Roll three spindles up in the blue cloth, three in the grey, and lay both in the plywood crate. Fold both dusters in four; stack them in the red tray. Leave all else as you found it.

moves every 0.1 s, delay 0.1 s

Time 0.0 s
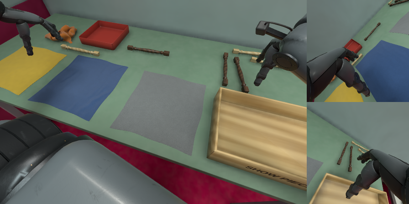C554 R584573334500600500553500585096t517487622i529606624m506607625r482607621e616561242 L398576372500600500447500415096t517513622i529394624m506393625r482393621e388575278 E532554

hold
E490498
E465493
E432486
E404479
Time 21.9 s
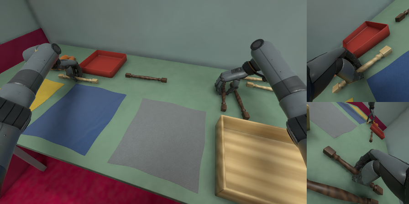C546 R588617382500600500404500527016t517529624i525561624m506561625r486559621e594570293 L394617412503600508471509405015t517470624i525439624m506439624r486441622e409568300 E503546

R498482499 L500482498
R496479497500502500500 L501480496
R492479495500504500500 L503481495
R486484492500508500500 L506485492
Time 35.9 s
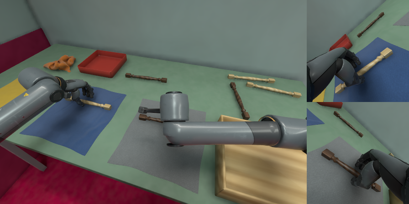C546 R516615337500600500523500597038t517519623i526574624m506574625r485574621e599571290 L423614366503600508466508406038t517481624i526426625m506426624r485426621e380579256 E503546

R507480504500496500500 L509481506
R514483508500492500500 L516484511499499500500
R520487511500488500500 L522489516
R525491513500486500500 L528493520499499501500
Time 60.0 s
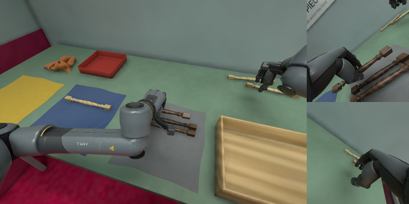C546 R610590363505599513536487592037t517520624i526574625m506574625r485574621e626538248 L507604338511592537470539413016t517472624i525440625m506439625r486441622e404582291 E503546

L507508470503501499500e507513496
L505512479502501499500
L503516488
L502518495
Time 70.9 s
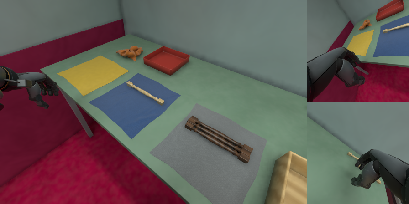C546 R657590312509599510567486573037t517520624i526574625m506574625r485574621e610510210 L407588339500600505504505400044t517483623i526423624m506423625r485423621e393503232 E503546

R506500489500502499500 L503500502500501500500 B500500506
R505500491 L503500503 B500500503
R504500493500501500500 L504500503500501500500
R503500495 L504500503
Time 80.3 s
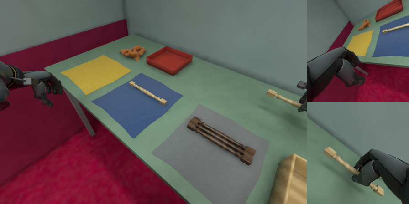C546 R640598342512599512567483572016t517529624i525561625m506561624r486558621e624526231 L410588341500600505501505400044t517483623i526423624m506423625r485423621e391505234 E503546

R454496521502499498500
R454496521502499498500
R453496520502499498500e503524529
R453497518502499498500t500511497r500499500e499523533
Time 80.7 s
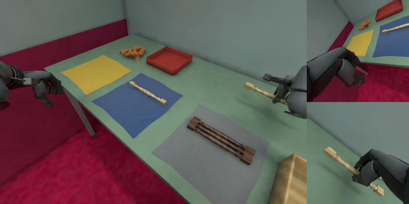C546 R619595351515598516565478573016t517529624i525561625m506561624r486558621e626536241 L410588341500600505501505400044t517483623i526423624m506423625r485423621e391505234 E503546

R455498516502499498500e497521532
R472500509e497515521
R491500503
hold
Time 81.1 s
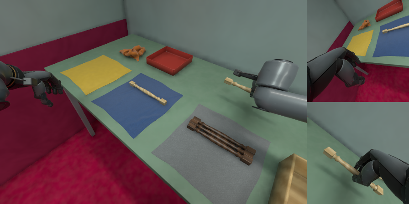C546 R602595357517597518564475573016t516528624i525561625m506561624r486559621e626544252 L410588341500600505501505400044t517483623i526423624m506423625r485423621e391505234 E503546

hold
hold
hold
R478501505501499499500
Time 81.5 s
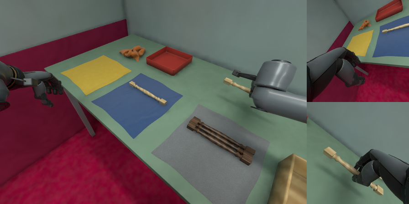C546 R602595357517597518564475573016t516528624i525561625m506561624r486559621e626545253 L410588341500600505501505400044t517483623i526423624m506423625r485423621e390505234 E503546

R458502509
R449504510502499498500
R449505510502499497500e484522537
R449504509502499498500e480519538
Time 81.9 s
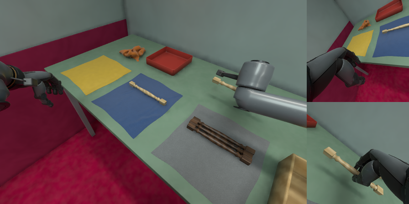C546 R588596360519596520563473573016t516528624i525561625m506561624r486559621e623552263 L410588341500600505501505400044t517483623i526423624m506423625r485423621e390505234 E503546

R449504508502499498500e476518538
R450505508502499498500
R450504508502499498500
R449504508502499498500
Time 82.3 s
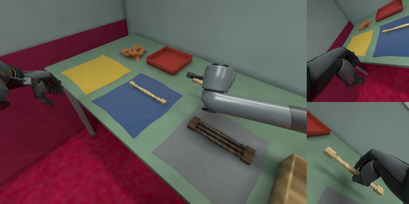C546 R566598364522595523561468573016t516528624i525561625m506561624r486559621e612560279 L410588341500600505501505400044t517483623i526423624m506423625r485423621e391505234 E503546

R449505508502499498500e463512532
R450505509502499498500e462508529
R450504509502499498500r500497499e459506527
R450505508502499498500e458504524
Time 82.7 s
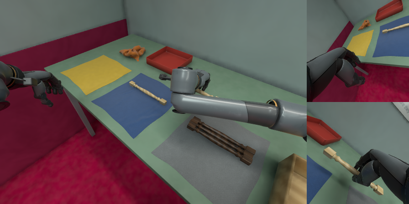C546 R543600368524593526559464572016t516528624i525561625m506561624r486559621e597566293 L410588341500600505501505400044t517483623i526423624m506423625r485423621e391505234 E503546

R450505508502499499500
R450504508502499499500
R450504508502499498500
R450504508502499498500e452500511
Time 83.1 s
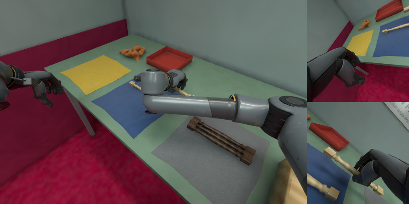C546 R521602372527592529557461572016t516528624i525561625m506561624r486559621e577568302 L410588341500600505501505400044t517483623i526423624m506423625r485423621e391505234 E503546

R451505508502499498500e451497508
R453505508502498498500e452498504
R456506507502498499500e455500500
R463509505502499499500e460501497
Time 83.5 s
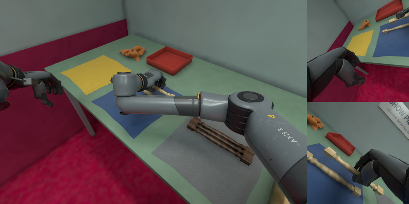C546 R500604376530590531555457572016t516528624i525561625m506561624r486559621e555568306 L410588341500600505501505400044t517483623i526423624m506423625r485423621e391505234 E503546

R472511504
R482514503501499500500
R490516501
R496517500
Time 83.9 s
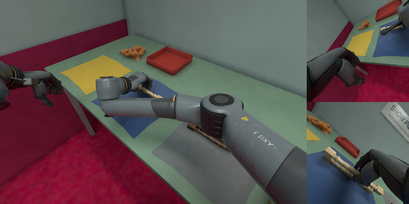C546 R487609378531589533554455571016t516528624i525561625m506561624r486559621e540569304 L410588341500600505501505400044t517483623i526423624m506423625r485423621e391505234 E503546

R499515499
R500511499
R501506500
hold
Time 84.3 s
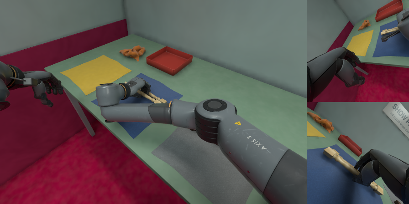C546 R486615378531589534553455571016t516528624i525561625m506561624r486559621e538572303 L410588341500600505501505400044t517483623i526423624m506423625r485423621e391505234 E503546

Rt502511497i499492497
R500500500
hold
hold
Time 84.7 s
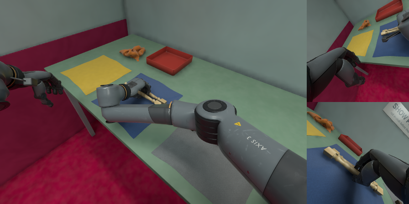C546 R486616378530589534553455571016t517528624i525561624m506561624r486558621e538572303 L410588341500600505501505400044t517483623i526423624m506423625r485423621e391505234 E503546

R500500500
R501501501
R502501502
R503501503
R504500503
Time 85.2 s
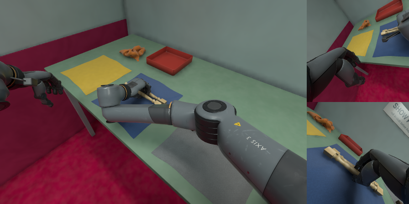C546 R486616379530589534553455572016t517528624i525560624m506561624r486558621e538572302 L410588341500600505501505400044t517483623i526423624m506423625r485423621e391505234 E503546

R504500503
R503500504
R503500504
hold
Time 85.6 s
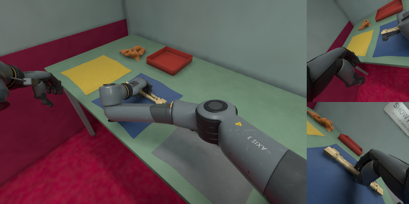C546 R488617380530589534553455571016t517528624i525560624m506561624r486558621e539572303 L410588341500600505501505400044t517483623i526423624m506423625r485423621e391505234 E503546

hold
hold
R501499500500502500500t500506499i500496499m500499500r500499500
R501499501500504500500t500499500i500499500m500499500r500499500
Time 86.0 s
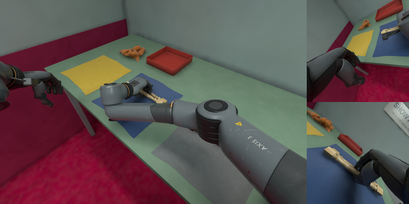C546 R488617381530589534554455571016t517528624i525560624m506561624r486558621e539572303 L410588341500600505501505400044t517483623i526423624m506423625r485423621e391505234 E503546

R500499501500504500500i500501500m500501500r500501500
R500499501500504500500t500499500i500502500m500502500r500502500
R501499501t500499500i500503500m500503500r500503500
Rt500498500i500503500m500504500r500503500
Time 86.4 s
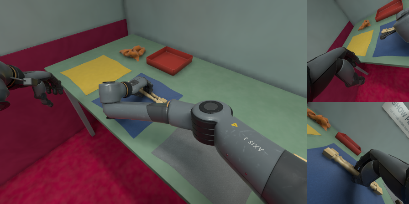C546 R489616381532589532558455568020t517526624i525562624m506562624r486560621e536572302 L410588341500600505501505400044t517483623i526423624m506423625r485423621e391505234 E503546

R502499501i500505500m500505500r499506500
hold
Rm500503500r499506500
R500500500i500502500
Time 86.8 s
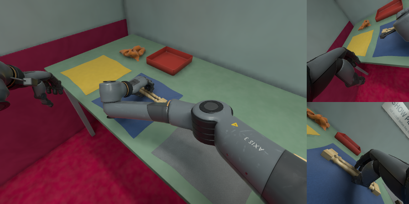C546 R489616381532589532558455568026t517524624i525567624m506567624r486566621e536572302 L410588341500600505501505400044t517483623i526423624m506423625r485423621e391505234 E503546

Rt500501499
hold
Rt500498500i500503500m500503500r500503500
R500499500t500495500i501505500m500506500r499506500
R499497499
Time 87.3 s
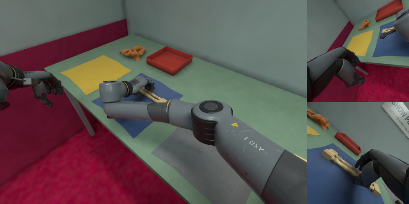C546 R489616381532589532558455568030t517524623i526570625m506570624r485570621e536572302 L410588341500600505501505400044t517483623i526423624m506423625r485423621e391505234 E503546

R499494498i500503500
R499491498500500501500
R500487497499499502500e508492505
R501484497497498503500
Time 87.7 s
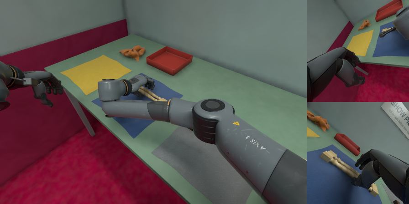C546 R488613381531590532558456568037t517520623i526574625m506574624r485574621e537571302 L410588341500600505501505400044t517483623i526423624m506423625r485423621e391505234 E503546

R506481497496498505500
R512481497496498505500
R522483496497498505500
R531486494497498504500
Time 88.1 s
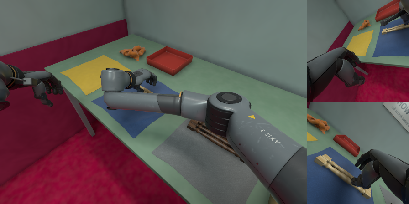C546 R492605379524593528558463572037t517520623i526574625m506574624r485574621e545568305 L410588341500600505501505400044t517483623i526423624m506423625r485423621e391505234 E503546

R540490493497499503500e545499501
R545494492e549500496
R549496491498500501500e549500493
R550496490498500501500e549500489
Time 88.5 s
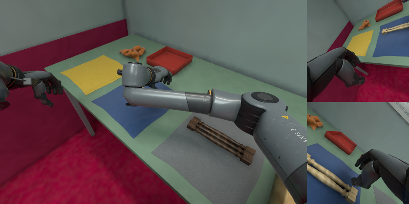C546 R510601376520595526559468574037t517520623i526574625m506574624r485574621e564568305 L410588341500600505501505400044t517483623i526423624m506423625r485423621e391505234 E503546

R550496490498500501500e547501485
R550496491498500501500e544498483
R550497491e543496480
R550496491498500501500e541496477
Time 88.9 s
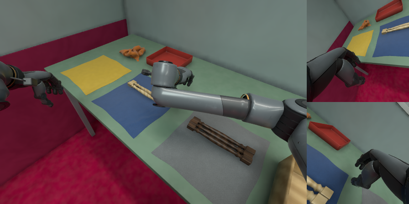C546 R531599371518596524559471575037t517520623i526574625m506574624r485574621e586568299 L410588341500600505501505400044t517483623i526423624m506423625r485423621e391505234 E503546

R550496491e540493474
R550496491498500501500e539490471
R549497490e536489469
R549497490498499501500
